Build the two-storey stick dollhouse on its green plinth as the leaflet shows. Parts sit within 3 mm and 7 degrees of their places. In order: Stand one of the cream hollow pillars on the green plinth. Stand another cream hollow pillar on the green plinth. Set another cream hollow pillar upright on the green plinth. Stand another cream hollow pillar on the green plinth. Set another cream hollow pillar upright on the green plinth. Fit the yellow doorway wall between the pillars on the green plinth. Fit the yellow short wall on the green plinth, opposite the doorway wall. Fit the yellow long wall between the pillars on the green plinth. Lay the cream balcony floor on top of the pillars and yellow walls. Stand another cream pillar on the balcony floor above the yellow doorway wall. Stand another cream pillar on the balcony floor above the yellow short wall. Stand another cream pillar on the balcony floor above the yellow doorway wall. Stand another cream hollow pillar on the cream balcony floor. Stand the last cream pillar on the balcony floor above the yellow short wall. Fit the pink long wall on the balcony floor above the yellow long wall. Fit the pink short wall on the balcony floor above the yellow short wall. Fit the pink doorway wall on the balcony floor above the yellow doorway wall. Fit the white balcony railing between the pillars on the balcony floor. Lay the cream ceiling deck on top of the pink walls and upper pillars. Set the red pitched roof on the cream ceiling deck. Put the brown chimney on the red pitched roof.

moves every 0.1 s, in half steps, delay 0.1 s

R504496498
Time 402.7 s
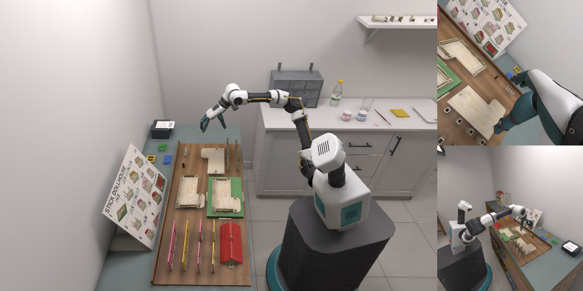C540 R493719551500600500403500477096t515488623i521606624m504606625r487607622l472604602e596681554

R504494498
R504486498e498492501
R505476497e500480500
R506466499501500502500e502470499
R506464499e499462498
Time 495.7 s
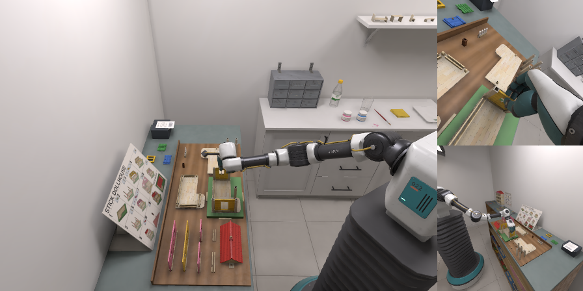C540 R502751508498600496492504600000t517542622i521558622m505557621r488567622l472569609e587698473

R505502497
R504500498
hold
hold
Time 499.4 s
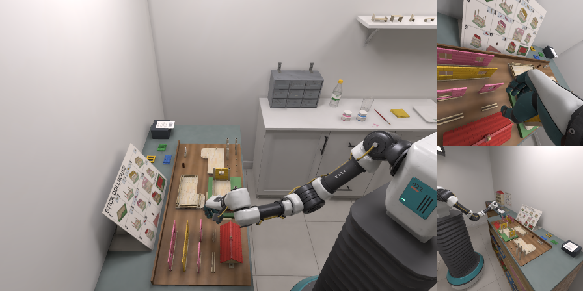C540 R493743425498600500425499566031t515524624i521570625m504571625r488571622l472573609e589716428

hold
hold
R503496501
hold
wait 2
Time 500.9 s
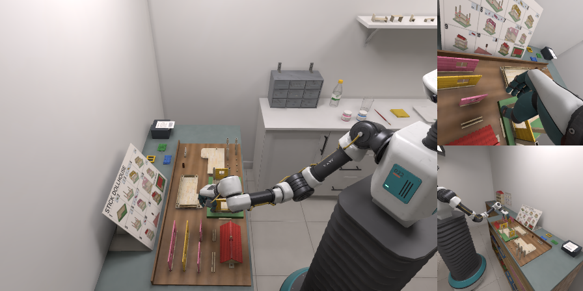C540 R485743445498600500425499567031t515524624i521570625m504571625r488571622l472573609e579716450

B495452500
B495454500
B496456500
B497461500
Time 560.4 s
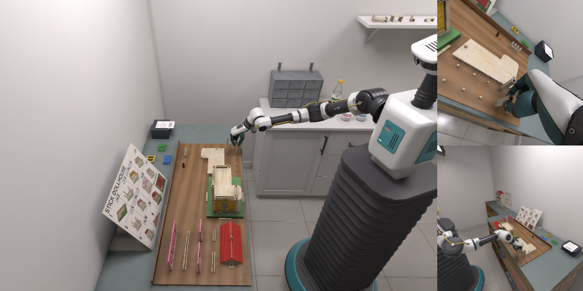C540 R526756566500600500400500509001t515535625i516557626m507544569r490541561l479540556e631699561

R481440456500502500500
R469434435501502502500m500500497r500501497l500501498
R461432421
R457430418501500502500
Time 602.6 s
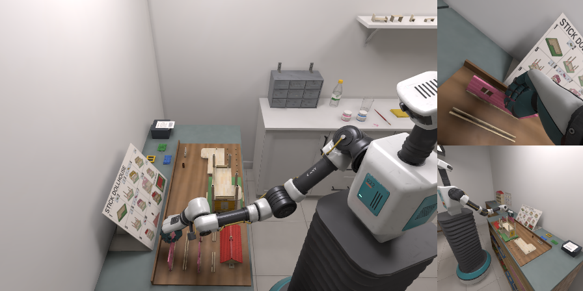C540 R451758409493600500400493502000t516542621i521557623m504558622r488567622l472569610e558710419

R502444514503498501500
R505430533
R504422556500498500500
R503416572500498500500
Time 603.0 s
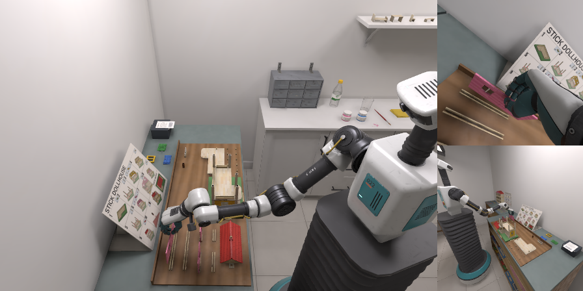C540 R451744416493600501400493501000t517542621i522558622m504557622r488567622l472569610e557710424

R503416578
R503416578500498500500
R503418576500496500500
R501420577
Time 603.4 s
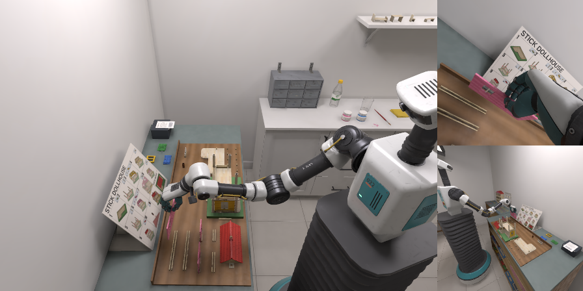C540 R451730431492600501400493499000t517542621i522558622m504557622r488567622l472569610e555709434

R501436564502498499500
R502452547
R502472523
hold
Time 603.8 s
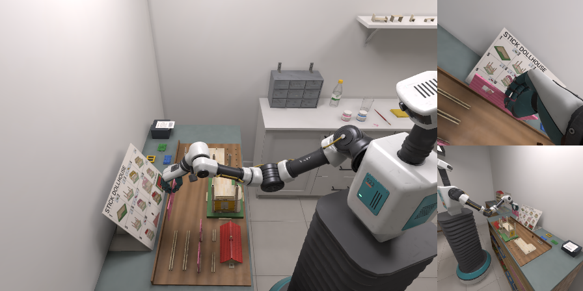C540 R451718443493600501400493498000t517542621i522558622m504557622r488567622l472569610e552704445

hold
hold
hold
B497502500
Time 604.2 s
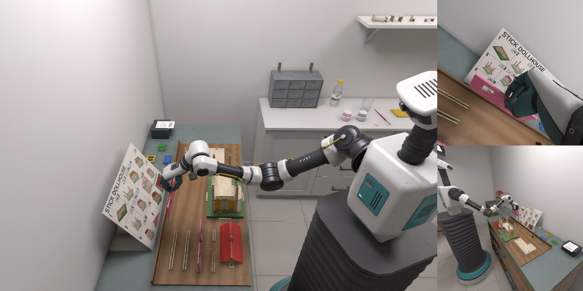C540 R451718443493600501400493498000t517542621i522558622m504557622r488567622l472569610e552704446

B488509500
B476517501
B466525501
B459530501
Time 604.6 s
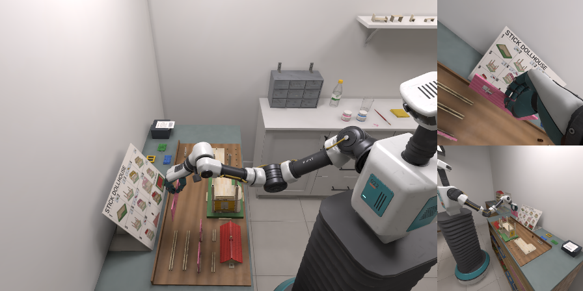C540 R460719440493600501400493498000t517542621i522558622m504557622r488567622l472569610e562704443

B458531501
B462527502
B470521501
B481513501
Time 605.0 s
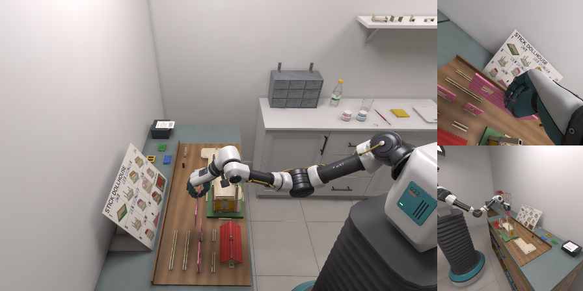C540 R480717433492600502400492497000t517542621i522558622m504557622r488567622l472569610e577704437

hold
hold
hold
hold
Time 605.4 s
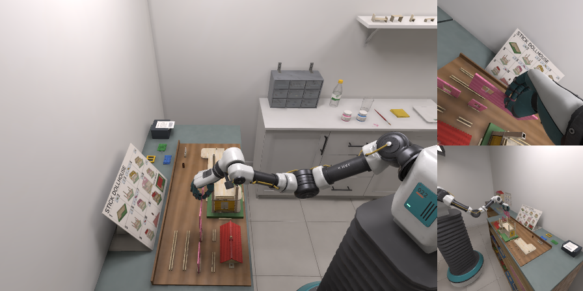C540 R482718433493600501400493497000t517542621i522558622m504557622r488567622l472569610e582703436

hold
hold
hold
hold
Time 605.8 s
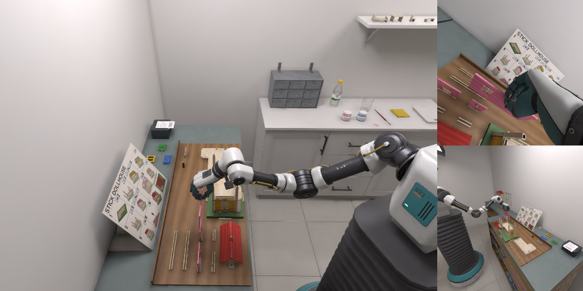C540 R482718432493600501400493497000t517542621i522558622m504557622r488567622l472569610e583704436

hold
R500498500
hold
R506488508
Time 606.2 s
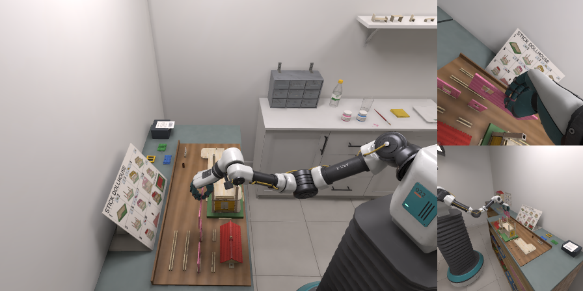C540 R482718433493600501400493497000t517542621i522558622m504557622r488567622l472569610e583704436

R509478520501498497500
R512466539
R513454556500498496500
R516450572500498496500
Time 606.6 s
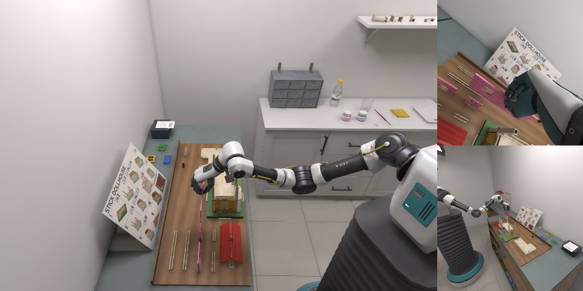C540 R483714438494600502400494496000t517542621i522558622m504557622r488567622l472569610e582702440

R520450585501498497500
R525458595
R526466598501498497500
R527476600
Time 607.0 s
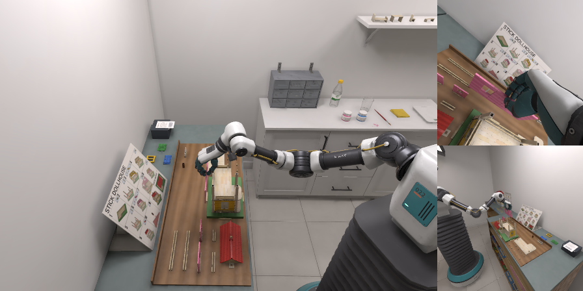C540 R488705460497600502400497495000t517542621i522558622m504557622r488567622l472569610e585694460

R524482599
R524490588
R520494575502500499500
R514502549
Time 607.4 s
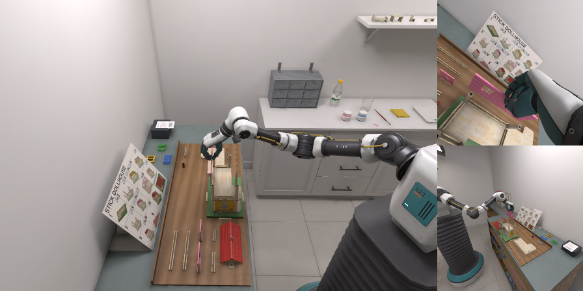C540 R492703477498600502400498494000t517542621i522558622m504557622r488567622l472569610e590687473

R507508525
R505510506499500498500
R503502501
hold
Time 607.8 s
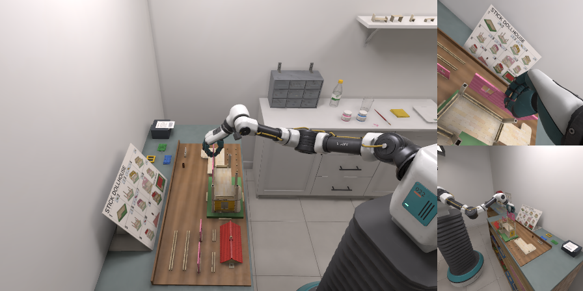C540 R494705482499600502400499494000t517542621i522558622m504557622r488567622l472569610e593685478

hold
R505498496502500499500
R505500496
R505504496
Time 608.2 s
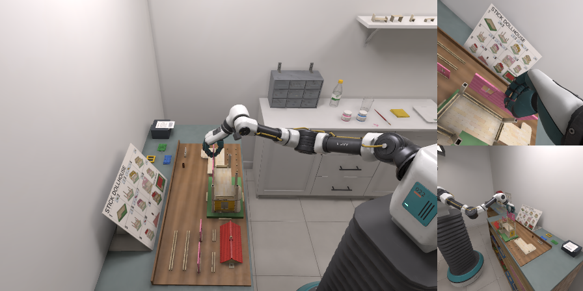C540 R494705482499600503400500494000t517542621i522558622m504557622r488567622l472569610e593685478

R503508496
R504508498
R504508498
R502504495
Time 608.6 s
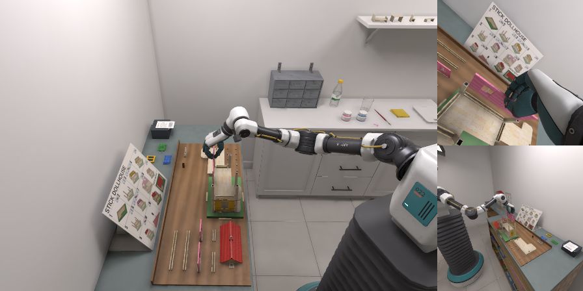C540 R494707482499600503400500494000t517542621i522558622m504557622r488567622l472569610e594686478

R503500492
R502500495
R502502499498500501500
R503504501496500500500
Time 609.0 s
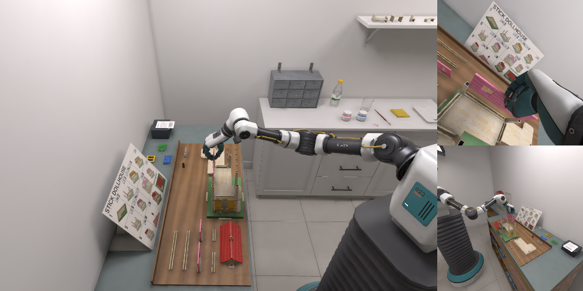C540 R494709481499600503400500494000t517542621i522558622m504557622r488567622l472569610e594686477

R504504503496500500500
R504502503
R503500501498500501500
hold
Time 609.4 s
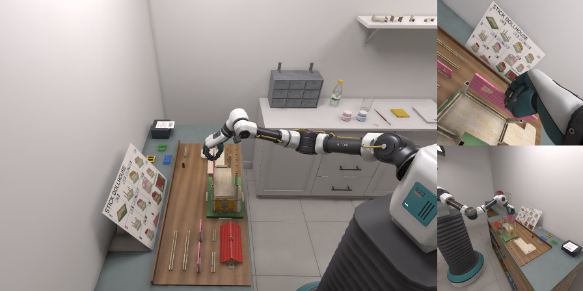C540 R494710482499600500400499494000t517542621i522558622m504557622r488567622l472569610e595686478

hold
R504512498502500499500
R504532498
R503550496
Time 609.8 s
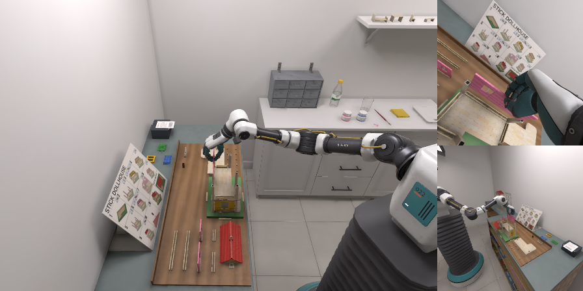C540 R494712482500600500400500494000t517542621i522558622m504557622r488567622l472569610e595686478

R503558496
R504548498
R502534499501500502500
R504514498
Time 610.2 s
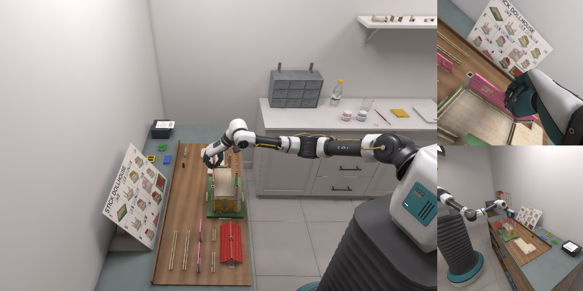C540 R494723482500600500400500494000t517542621i522558622m504557622r488567622l472569610e597691477

R503502496
hold
hold
hold
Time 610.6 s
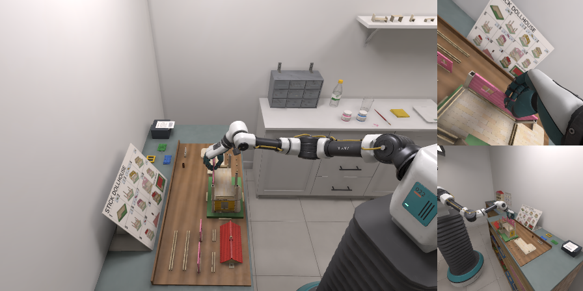C540 R494725482499600501400499494000t517542621i522558622m504557622r488567622l472569610e597692476

R502496499
R503498501
R502500499
R504502498
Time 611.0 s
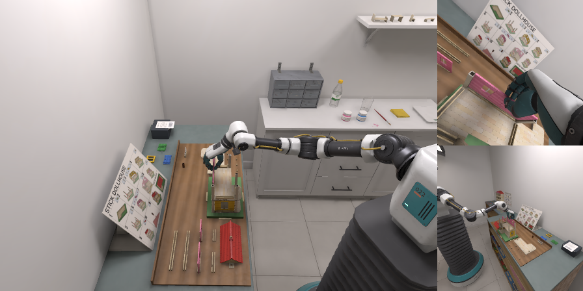C540 R494725482499600501400499494000t517542621i522558622m504557622r488567622l472569610e597692476

R504502498
R504502498
R502502499
R502504499497500499500
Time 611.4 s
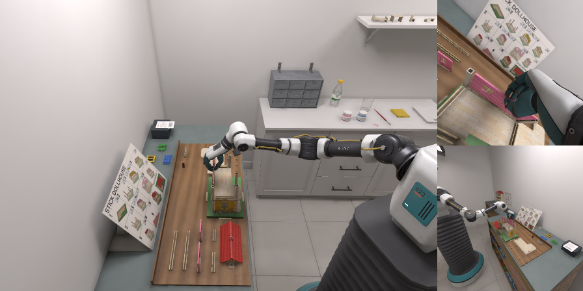C540 R494727482499600501400499494000t517542621i522558622m504557622r488567622l472569610e597692476

R502506499
R502506499498500501500
R504504498498500501500
R504502498
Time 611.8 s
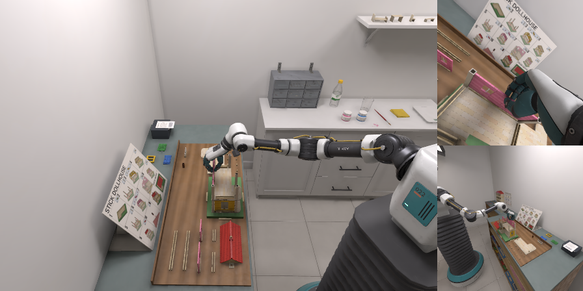C540 R494729482499600499400499494000t517542621i522558622m504557622r488567622l472569610e597692476

R504500498
hold
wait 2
Rt500503499i500498499m500499499
R502494499t500499500i500499500m500499500
